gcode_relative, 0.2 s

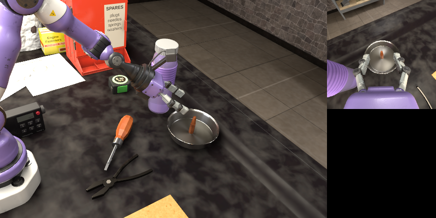R 270 -351 127, 22 -82 -53, -96 -26 1, 60. Camera -322 -360 575, 77 7 -63, 18 -98 11

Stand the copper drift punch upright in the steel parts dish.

M2
